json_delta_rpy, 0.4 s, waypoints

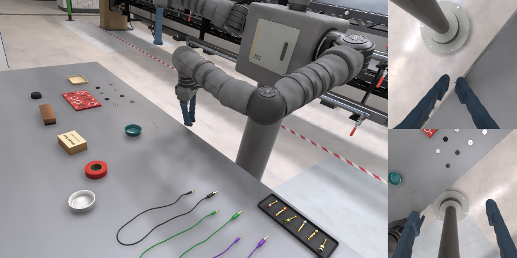R 386 -325 284, 0 0 -100, -47 -88 0, 124. L 356 -92 25, -20 1 -98, 84 52 -16, 12. Camera 916 579 524, -56 -64 -52, -80 59 14

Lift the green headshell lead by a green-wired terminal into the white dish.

{"right": {"position": {"x": 0.2, "y": 0.0, "z": 0.0}}, "left": {"position": {"x": -4.3, "y": 0.5, "z": -3.4}, "rotation": {"roll": 14.3, "pitch": 0.4, "yaw": 54.3}}}
